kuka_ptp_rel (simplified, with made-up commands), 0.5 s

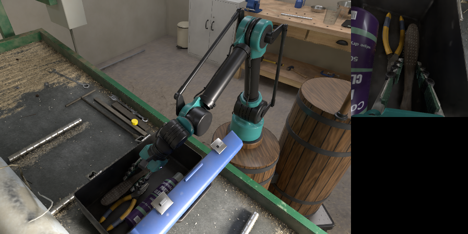R joints -44 17 120 -24 59 9, 784 381 966, 62 10 -78, 55 -76 34, 35. Camera 663 926 1707, -5 -77 -64, -100 8 -1

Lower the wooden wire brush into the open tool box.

PTP_REL {A1 -0.09, A2 -0.41, A3 -0.80, A4 -0.05, A5 0.03, A6 0.09}
GRIP(47.0)
